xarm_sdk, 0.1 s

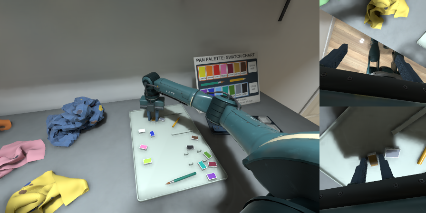R 580 -279 19, -1 -1 -100, -63 -77 1, 28. L 283 210 283, 0 0 -100, 0 -100 0, 110. Base. Head -30 36. Camera 105 -44 479, 70 -40 -59, -50 -87 0
right.set_servo_cartesian([580.3, -279.5, 19.4, 179.4, 0.0, -39.3])
right.set_gripper_position(215)
left.set_servo_cartesian([283.4, 209.9, 283.2, 180.0, -0.1, 0.1])
left.set_gripper_position(850)
base.move(0.0, 0.0, 0.0)
head.move(-30.0, 36.0)

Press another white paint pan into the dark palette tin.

right.set_servo_cartesian([580.5, -279.5, 19.3, 179.4, 0.0, -39.3])
right.set_gripper_position(68)
left.set_servo_cartesian([283.5, 210.0, 283.2, 180.0, -0.1, 0.1])
